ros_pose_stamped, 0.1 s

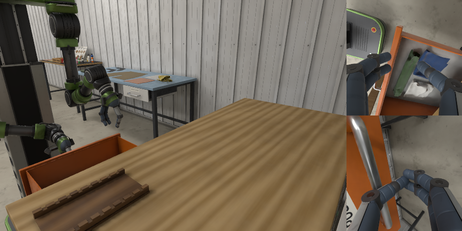R 348 45 713, 68 0 -73, -73 0 -68, 0, tips 0 -1 143, 12 7 146, -12 6 147. L 440 216 904, 0 0 -100, 98 22 0, 44, tips 0 31 145, 12 -30 147, -12 -30 146. Base. Camera 1297 -278 1279, -64 69 -34, 73 68 -1
right_pose: {position: {x: 0.3479, y: 0.0447, z: 0.7126}, orientation: {x: -0.660, y: 0.656, z: -0.258, w: 0.258}}
right_gripper: {position: 0.0000}
right_thumb: {thumb_x: 0.0000, thumb_y: -0.0008, thumb_z: 0.1426}
right_index: {index_x: 0.0115, index_y: 0.0067, index_z: 0.1464}
right_middle: {middle_x: -0.0115, middle_y: 0.0058, middle_z: 0.1466}
left_pose: {position: {x: 0.4405, y: 0.2156, z: 0.9041}, orientation: {x: -0.626, y: -0.780, z: 0.002, w: 0.000}}
left_gripper: {position: 0.0442}
left_thumb: {thumb_x: 0.0000, thumb_y: 0.0310, thumb_z: 0.1454}
left_index: {index_x: 0.0115, index_y: -0.0304, index_z: 0.1467}
left_middle: {middle_x: -0.0115, middle_y: -0.0302, middle_z: 0.1465}
base: {forward: 0.0000, left: 0.0000, turn_left: 0.000}

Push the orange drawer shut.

right_pose: {position: {x: 0.3814, y: 0.0450, z: 0.7123}, orientation: {x: -0.661, y: 0.659, z: -0.254, w: 0.254}}
right_thumb: {thumb_x: 0.0000, thumb_y: -0.0037, thumb_z: 0.1437}
right_index: {index_x: 0.0115, index_y: 0.0048, index_z: 0.1458}
right_middle: {middle_x: -0.0115, middle_y: 0.0031, middle_z: 0.1451}
left_pose: {position: {x: 0.4409, y: 0.2156, z: 0.9038}, orientation: {x: -0.626, y: -0.780, z: 0.003, w: 0.001}}
left_thumb: {thumb_x: 0.0000, thumb_y: 0.0315, thumb_z: 0.1451}
left_index: {index_x: 0.0115, index_y: -0.0303, index_z: 0.1468}
left_middle: {middle_x: -0.0115, middle_y: -0.0303, middle_z: 0.1464}
base: {forward: -0.0002, left: 0.0000, turn_left: 0.000}
